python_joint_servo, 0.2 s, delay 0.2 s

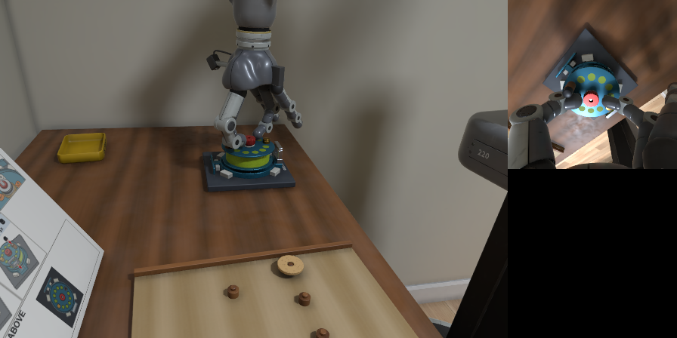R joints 48 25 10 115 -19 47 100, 429 -311 868, 0 0 -100, -84 -54 0, 31, tips 0 -28 158, 30 125 157, 0 26 160, -30 125 156. Torso joints 697. Base. Camera 639 310 1143, -30 -84 -46, -95 32 5
arm.servo_j([0.846, 0.436, 0.171, 2.004, -0.326, 0.827, 1.744])
arm.gripper.move(0.031)
arm.move_thumb(0.000, -0.028, 0.158)
arm.move_index(0.030, 0.125, 0.157)
arm.move_middle(0.000, 0.026, 0.160)
arm.move_ring(-0.030, 0.125, 0.156)
torso.move(0.697)
base.move(0.000, 0.000, 0.000)

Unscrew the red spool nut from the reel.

arm.servo_j([0.681, 0.426, -0.019, 2.013, -0.199, 0.811, 2.505])
arm.move_index(0.030, 0.124, 0.157)
arm.move_middle(0.000, 0.027, 0.160)
arm.move_ring(-0.030, 0.125, 0.157)
